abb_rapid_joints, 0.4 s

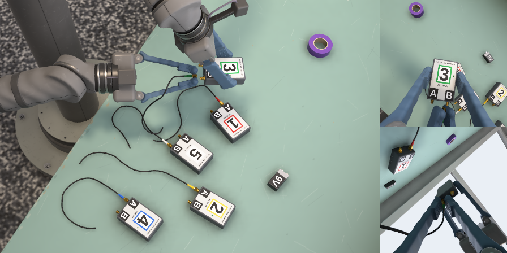R joints 22 28 -48 112 -158 21 -147, 555 50 169, 63 77 -8, -64 58 50, 7. L joints 93 20 -99 92 111 -118 -17, 592 112 174, 27 33 -91, 77 -64 0, 53. Camera 952 -343 1081, -31 31 -90, 69 72 1
T_ROB_R: MoveAbsJ [22.0,28.3,-47.6,111.5,-158.0,20.9,-146.6], vmax, fine, tool0;
T_ROB_R: g_MoveTo 6.7;
T_ROB_L: MoveAbsJ [92.5,19.6,-99.0,92.1,110.8,-117.6,-17.2], vmax, fine, tool0;
T_ROB_L: g_MoveTo 53.4;

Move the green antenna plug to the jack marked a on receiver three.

T_ROB_R: MoveAbsJ [19.2,26.0,-46.7,113.6,-162.0,23.5,-147.2], vmax, fine, tool0;
T_ROB_R: g_MoveTo 0.0;
T_ROB_L: g_MoveTo 43.7;
